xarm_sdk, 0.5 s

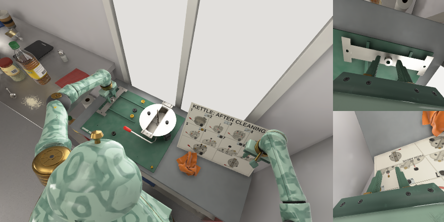R 531 -357 176, 2 -1 -100, -1 100 -1, 38. L 533 508 39, 0 0 -100, 100 1 0, 44. Base. Camera 120 -118 966, 47 24 -85, 50 -87 2
right.set_servo_cartesian([531.1, -357.3, 176.2, -179.3, 1.1, -179.7])
right.set_gripper_position(293)
left.set_servo_cartesian([533.0, 507.5, 39.1, -179.9, 0.0, 90.4])
left.set_gripper_position(342)
base.move(0.0, 0.0, 0.0)

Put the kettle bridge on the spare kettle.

right.set_servo_cartesian([531.0, -357.6, 176.1, -179.3, 1.1, -179.7])
left.set_servo_cartesian([533.1, 507.2, 38.8, -179.8, 0.0, 90.4])
left.set_gripper_position(3)
